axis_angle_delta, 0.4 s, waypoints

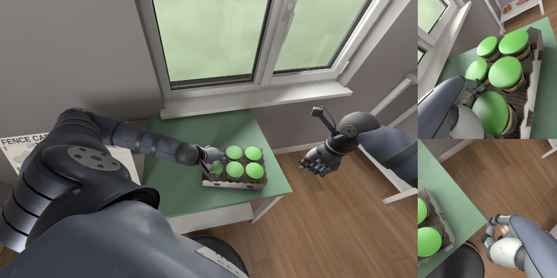R 501 -61 937, -55 32 -77, 66 -39 -64, 0, tips 33 78 95, 29 109 121, 5 40 64, -10 37 59, -22 38 54. L 389 217 827, 0 0 -100, -97 24 0, 65, tips 15 -9 124, 24 -89 125, 6 -88 125, -10 -43 56, -22 -42 51. Head 36 52. Camera 112 44 1437, 50 36 -78, 58 -81 0

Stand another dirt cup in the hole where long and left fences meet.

right position: 0.0 0.0 0.0; thumb: 0.0 0.0 0.0; index: 0.0 0.0 0.0; middle: 0.0 0.0 0.1; ring: 0.0 0.0 0.0; little: 0.0 0.0 0.0
left position: 0.0 0.0 -0.9; rotation: -0.21 -0.94 0.26 0.2; gripper: 5.9; thumb: 0.0 -0.1 0.0; index: 0.0 0.1 0.0; middle: 0.0 0.1 0.0; ring: 0.0 0.1 0.0; little: 0.1 0.1 0.1
head: -0.1 0.0
